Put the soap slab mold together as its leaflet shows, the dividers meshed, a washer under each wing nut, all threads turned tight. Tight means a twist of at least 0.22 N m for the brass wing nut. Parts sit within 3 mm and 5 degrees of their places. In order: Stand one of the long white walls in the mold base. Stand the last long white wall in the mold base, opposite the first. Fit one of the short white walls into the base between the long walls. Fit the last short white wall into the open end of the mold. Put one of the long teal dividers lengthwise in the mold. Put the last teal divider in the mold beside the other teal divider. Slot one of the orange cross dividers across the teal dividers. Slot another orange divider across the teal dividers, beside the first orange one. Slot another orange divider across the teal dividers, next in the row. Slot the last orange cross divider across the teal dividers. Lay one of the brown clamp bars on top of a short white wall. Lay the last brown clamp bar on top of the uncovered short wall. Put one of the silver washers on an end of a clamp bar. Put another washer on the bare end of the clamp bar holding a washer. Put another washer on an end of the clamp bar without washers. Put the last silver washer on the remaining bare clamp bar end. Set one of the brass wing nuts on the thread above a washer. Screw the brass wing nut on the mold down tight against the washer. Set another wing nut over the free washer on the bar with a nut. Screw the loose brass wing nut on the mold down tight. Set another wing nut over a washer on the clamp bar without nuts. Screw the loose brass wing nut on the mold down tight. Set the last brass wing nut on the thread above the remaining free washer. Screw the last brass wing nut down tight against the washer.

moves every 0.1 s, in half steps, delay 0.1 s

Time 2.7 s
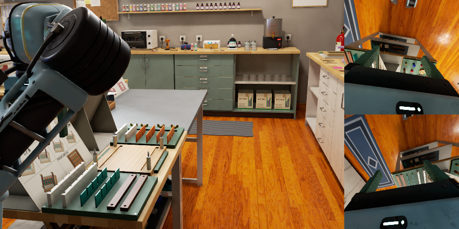C515 R423563447500600499403500525110e466512384 L346571467501600500403501525110e272531482

hold
R500494500 L500494500e506512510
R500480498e500484498 L500480498e516526520
R500464498e499470496 L500466498e523524524
R498452500502500500500e497460495 L500454498502500500500e526512519
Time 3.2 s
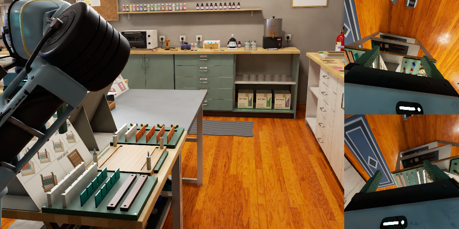C515 R423560447500600500403500525110e466511384 L346567467501600500403501525110e274534484

R498446500e495454495 L499446498e526500513
R500450498e495454495 L499450498e519492505
R500458498e495456497 L500458500e514486501
R500464500e497456497 L500464500e513486499
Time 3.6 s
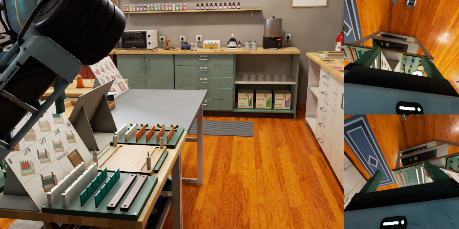C515 R422549447500600500403500525110e465501383 L346556466501600501403500525110e279534486

R500462502e494454499 L500462500e511484499
R500468502e494456499 L501470502e503480495
R501486502498500500500e497464503 L501486504498500500500e496482493
R501500502e500484506 L501500502
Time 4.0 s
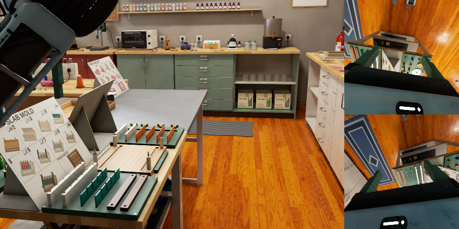C515 R422541447500600500403500525110e464491382 L346549467501600501403500525110e281530486

R501504502
L500502500500500502500
hold
hold
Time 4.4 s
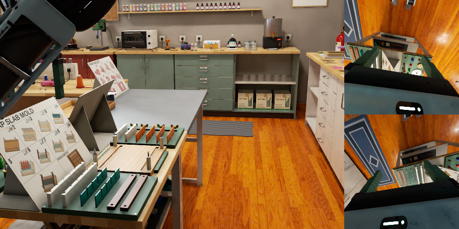C515 R423542447500600499403500525110e464490383 L346549467500600500403500525110e280529486

B501499498
B502497492
B505493483
R502500500 B508488473
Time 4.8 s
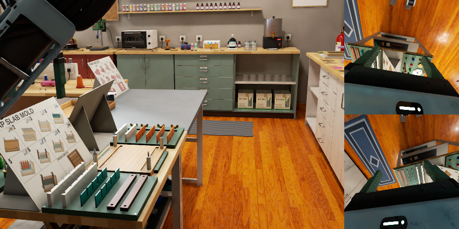C515 R424542446500600500404500527110e464490382 L348549467500600500404500527110e282529486

B511484464
L504500501 B514480456
B516476448
B517473441
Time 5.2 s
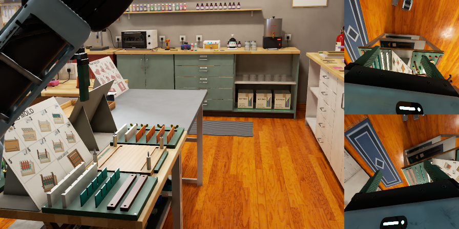C515 R441542439500600500408500538110e472490372 L368549469500600500407500538110e302529494

B519471435
B520469430
B521467426
B522465422
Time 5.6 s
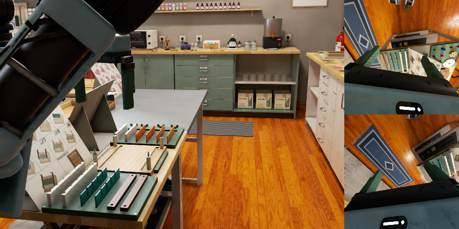C515 R467542422500600500417500556110e483490350 L401549466500600500417500556110e340529504

B522464421
B523464420
B523464421
B522465423
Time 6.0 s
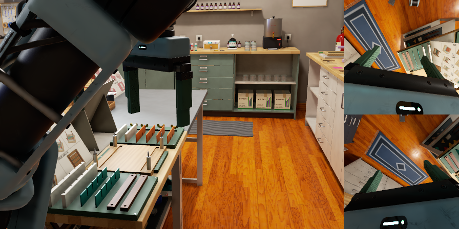C515 R493542394500600500433500575110e491490322 L440549453500600500433500574110e389529505

B521466425
B520468430
B519471435
B517474441
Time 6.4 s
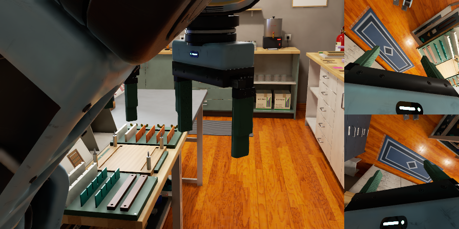C515 R510542364500600500452500588110e491490293 L471549433500600500452500587110e434529495

B515477448
B513480455
B511484463
B508488473
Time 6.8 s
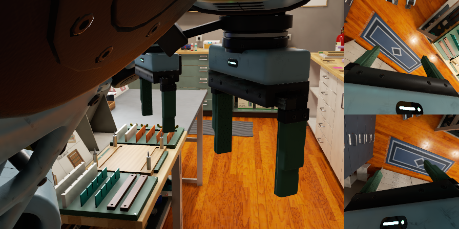C515 R517542342500600500466500594110e488490273 L489549416500600500466500594110e465529482

B506492482
B503497491
B502499499
B504498505
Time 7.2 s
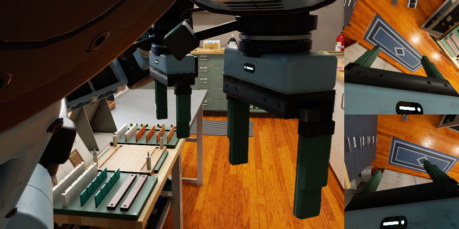C515 R519542335500600500470500595110e486490266 L495549411500600500470500595110e475529476

B508495510
B513492514
B517490518
B520488522
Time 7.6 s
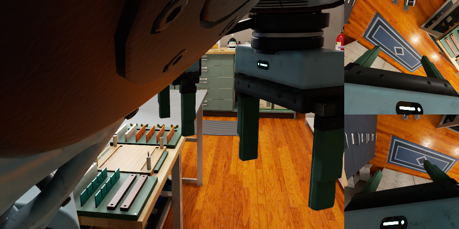C515 R524542338500600500467500594110e492489268 L497549412500600500467500594110e476529477

B524485527
B528483531
B532482535
B535480538
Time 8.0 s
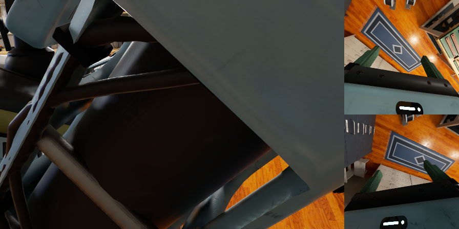C515 R538542345500600500459500591110e511489272 L506549417500600500459500591110e479529479

B538478542
B541477546
B545475549
B548473552
